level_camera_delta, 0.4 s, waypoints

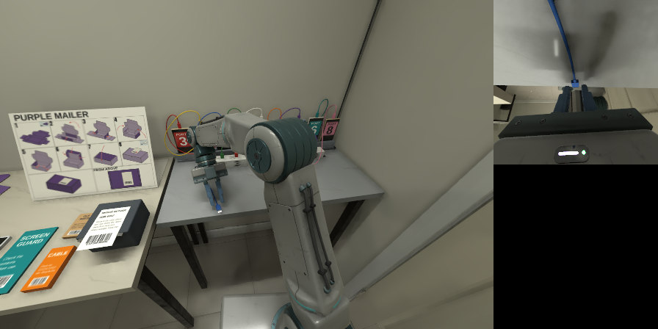R -101 435 363, 25 76 -59, 92 0 39, 22. Head -2 38. Camera 464, 0 61 79, 100 0 0

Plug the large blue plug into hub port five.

R502510496
